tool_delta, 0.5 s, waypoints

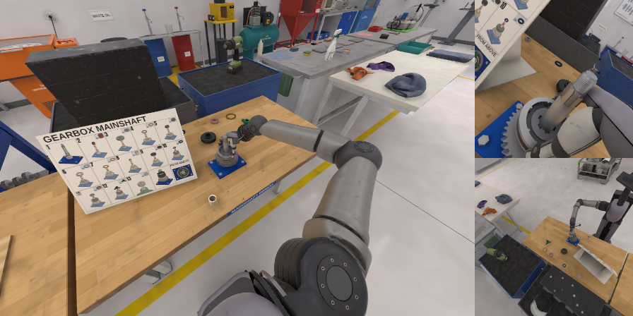R -47 488 482, -28 94 -19, -62 -3 79, 70, tips 12 -2 105, 20 82 106, 5 80 105, -8 36 47. Base. Head -35 48. Camera 582, 0 74 67, 100 0 0

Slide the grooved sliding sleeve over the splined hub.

R497499509500500500486t503543495i499475500m500478497r500500500 B500500500 E501500
